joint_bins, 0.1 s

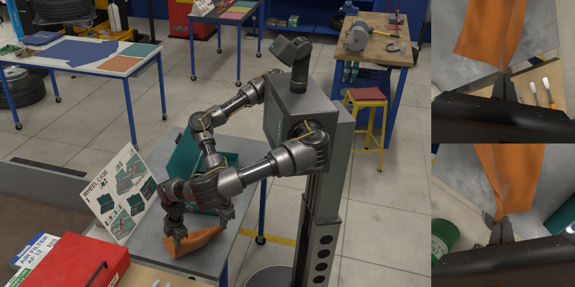R joints 74 -16 -118 86 -66 -14 -13, 348 77 923, 0 0 -100, 44 -90 0, 2. L joints 81 17 -115 77 -61 -2 -2, 547 175 944, -1 0 -100, -44 90 0, 2. Torso joints 932. Base. Camera 530 1337 2168, -10 -83 -54, -99 13 -2

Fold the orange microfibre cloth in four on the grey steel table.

127 131 127 128 130 127 125 7 126 123 127 120 129 130 126 6 128 128 128 128
